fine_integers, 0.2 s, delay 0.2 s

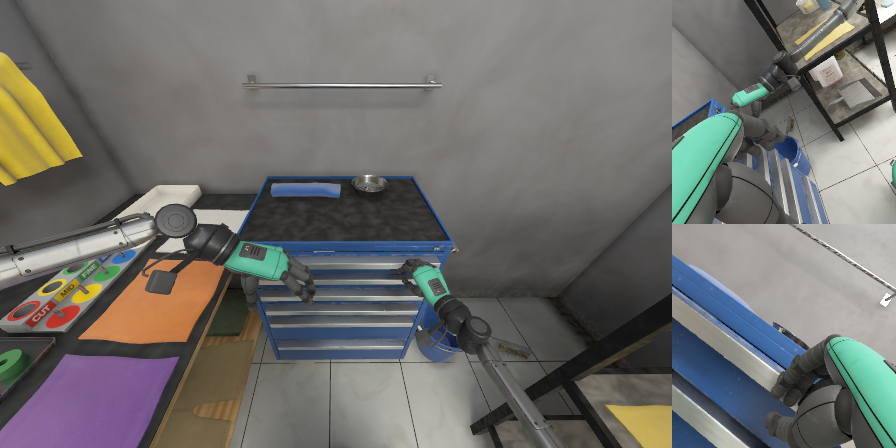R 527 -201 56, 71 26 -66, 62 22 75, 13, tips 15 33 124, 21 60 126, 4 61 125, -13 64 122, -28 63 109. L 349 105 200, -7 -14 -99, -7 99 -14, 95, tips 15 8 124, 21 -102 125, 4 -102 126, -13 -102 121, -28 -100 105. Base. Head 0 36. Camera 100 0 580, 79 0 -61, 0 -100 0
52715,-20144,5582,14373,20451,9256,1257,1503,3299,12426,2098,6040,12563,388,6073,12501,-1302,6371,12246,-2777,6308,10909,34864,10550,19972,1066,-30535,2188,9547,1532,845,12420,2095,-10204,12528,422,-10201,12557,-1299,-10228,12136,-2796,-9995,10470,0,0,0,-11,6294

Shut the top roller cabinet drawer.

52797,-20142,5665,14344,20468,9251,1255,1504,3291,12404,2096,6090,12521,332,6037,12550,-1234,6165,12220,-2759,6324,10899,34828,10547,20002,1064,-30534,2192,9532,1531,828,12367,2088,-10150,12489,397,-10261,12538,-1294,-10232,12132,-2820,-10127,10388,-12,-1,-1,-31,6291
